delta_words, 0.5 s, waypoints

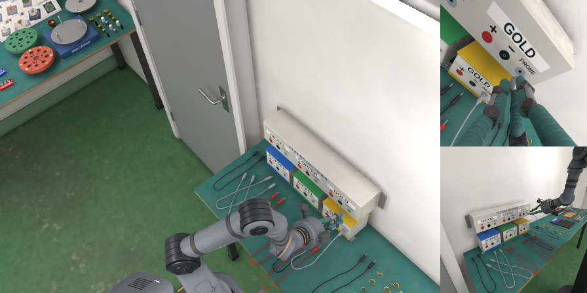R 211 1553 779, 69 49 53, 39 -87 29, 14. Base. Camera 2564, -11 80 59, 99 14 0

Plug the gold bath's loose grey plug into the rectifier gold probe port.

R right 5 down 1 away 2 tipaway 0 close 14 B500500500
